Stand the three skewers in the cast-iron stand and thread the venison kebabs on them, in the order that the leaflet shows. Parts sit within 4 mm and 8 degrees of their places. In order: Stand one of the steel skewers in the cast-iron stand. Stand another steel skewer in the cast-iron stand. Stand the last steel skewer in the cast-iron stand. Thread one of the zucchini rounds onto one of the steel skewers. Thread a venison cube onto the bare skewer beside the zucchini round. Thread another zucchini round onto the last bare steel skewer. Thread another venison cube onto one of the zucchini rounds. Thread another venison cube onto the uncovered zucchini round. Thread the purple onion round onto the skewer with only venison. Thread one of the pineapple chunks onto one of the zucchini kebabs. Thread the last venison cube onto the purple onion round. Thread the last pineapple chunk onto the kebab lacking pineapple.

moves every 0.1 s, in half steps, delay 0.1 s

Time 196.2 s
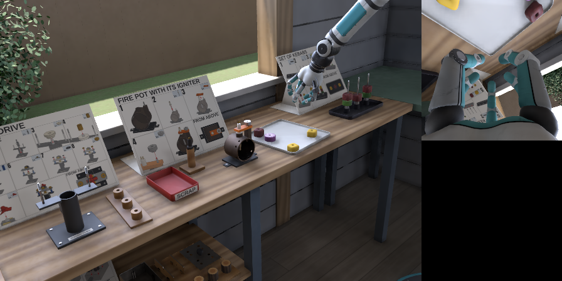C523 R582626646466586538449449570053t500466646i533490647m520528647r480528646l467489646e656504564

R407546437481490488500
R409552439476490480500
R416562446476492478500
R427570453478494478500
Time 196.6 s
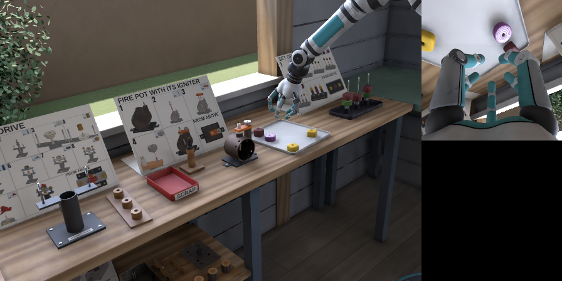C523 R561638632474594522440466572053t500466646i533490647m520528647r480528646l467489646e642515565

R448566467482498480500
R470554479486500485500
R489530491491500493500
R500508498
